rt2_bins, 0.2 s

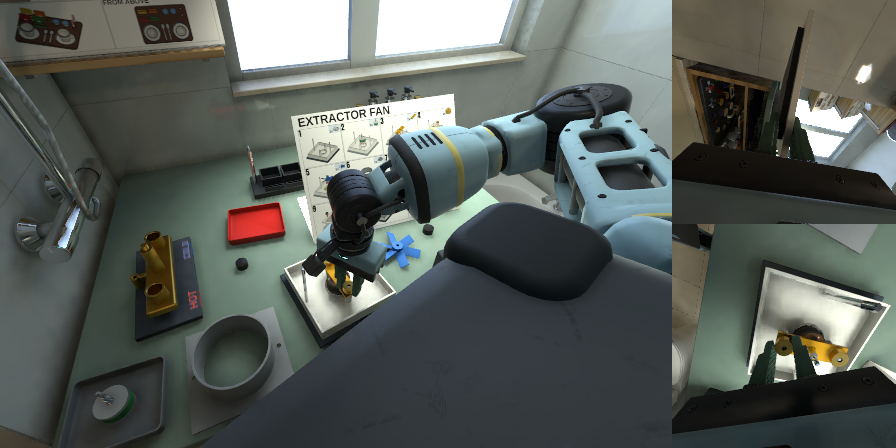R 345 -288 69, 0 0 -100, 94 34 0, 23. L 211 388 23, 87 -50 0, 0 1 100, 16. Base. Head -39 43. Camera 92 -52 557, 57 -46 -69, -63 -78 0

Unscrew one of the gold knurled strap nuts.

0 128 129 128 128 128 209 255 128 128 128 128 128 128 255 128 128 128 128 128
